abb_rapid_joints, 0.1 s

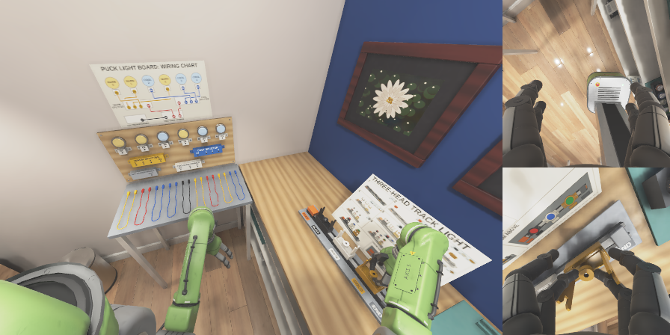R joints 28 -16 75 45 131 133 -74, 455 -394 98, 0 0 -100, -100 5 0, 74, tips 18 -48 147, 18 41 148, -18 19 148, -18 -19 147. L joints 8 -27 49 94 67 -156 148, 391 243 78, 0 0 -100, 0 -100 0, 126, tips 18 74 147, 18 -74 147, -18 -74 147, -18 74 147. Torso joints 775. Base. Camera 117 18 794, 77 17 -62, 22 -98 0
T_ROB_R: MoveAbsJ [27.8,-15.7,75.3,45.5,131.1,133.0,-73.7], vmax, fine, tool0;
T_ROB_R: g_MoveTo 73.6;
T_ROB_R: Set_thumb [18.5,-48.2,147.0];
T_ROB_R: Set_index [18.4,41.4,148.0];
T_ROB_R: Set_middle [-18.4,18.7,147.6];
T_ROB_R: Set_ring [-18.4,-19.4,147.4];
T_ROB_L: MoveAbsJ [8.4,-26.5,48.8,93.8,67.0,-156.1,148.5], vmax, fine, tool0;
T_ROB_L: g_MoveTo 126.1;
T_ROB_L: Set_thumb [18.4,74.0,146.6];
T_ROB_L: Set_index [18.4,-74.1,146.5];
T_ROB_L: Set_middle [-18.4,-74.1,146.5];
T_ROB_L: Set_ring [-18.4,74.1,146.5];
Set_torso [774.8];
Set_base [0.0,0.0,0.0];

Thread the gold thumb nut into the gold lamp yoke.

T_ROB_R: MoveAbsJ [27.7,-15.6,74.5,45.8,131.6,132.2,-73.2], vmax, fine, tool0;
T_ROB_R: g_MoveTo 73.4;
T_ROB_R: Set_index [18.4,41.5,147.9];
T_ROB_R: Set_middle [-18.4,15.0,146.4];
T_ROB_R: Set_ring [-18.4,-15.7,146.2];
Set_base [-0.1,-0.2,0.0];
